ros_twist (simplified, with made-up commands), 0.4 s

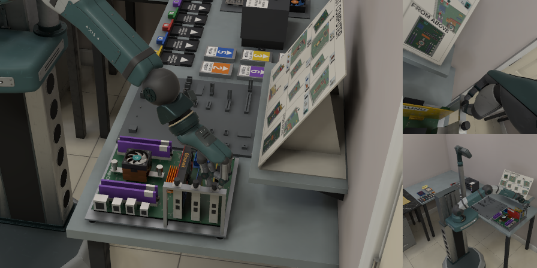R 373 686 150, 4 8 -100, 43 90 9, 1, tips 11 34 124, 17 56 125, 7 45 70. Base. Camera 1377 802 1040, -79 -12 -60, -16 99 2

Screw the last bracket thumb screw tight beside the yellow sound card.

twist: {linear: {x: 0.000, y: 0.000, z: 0.000}, angular: {x: 0.00, y: 0.00, z: 0.00}}
gripper: {position: 0.009}
thumb: {thumb_x: -0.001, thumb_y: -0.024, thumb_z: 0.004}
index: {index_x: -0.004, index_y: 0.024, index_z: 0.005}
middle: {middle_x: 0.000, middle_y: 0.000, middle_z: 0.000}
cmd_vel: {linear: {x: 0.000, y: 0.000}, angular: {z: 0.000}}
